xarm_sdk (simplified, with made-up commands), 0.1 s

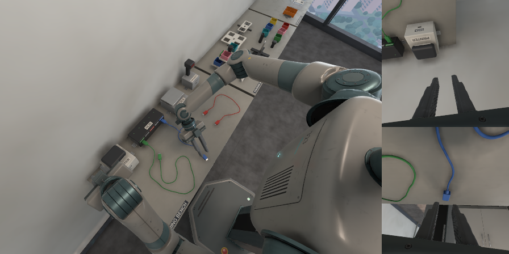R 355 -118 54, -65 17 -74, -25 -97 0, 30. L 588 252 311, 70 0 -71, -1 100 0, 30. Base. Camera 265 214 935, 23 -42 -88, -83 -55 4
right.set_servo_cartesian([354.7, -118.2, 54.3, -179.8, 42.1, -14.1])
right.set_gripper_position(198)
left.set_servo_cartesian([587.7, 251.7, 310.6, -179.9, 44.7, -179.6])
left.set_gripper_position(197)
base.move(0.0, 0.0, 0.0)

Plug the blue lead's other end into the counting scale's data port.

right.set_servo_cartesian([349.9, -116.6, 39.5, -179.8, 42.1, -14.2])
left.set_servo_cartesian([587.7, 251.8, 310.5, -179.9, 44.7, -179.6])
